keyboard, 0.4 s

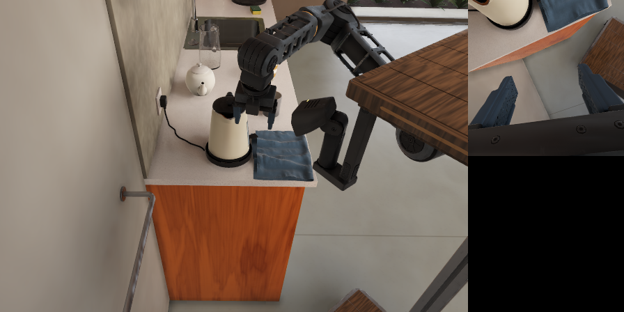R 67 548 773, 4 96 29, 97 3 -22, 80. Camera 1787, 1 66 75, 100 -2 0

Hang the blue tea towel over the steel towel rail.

> d41 f13 w86 i12 q9 l2 x6
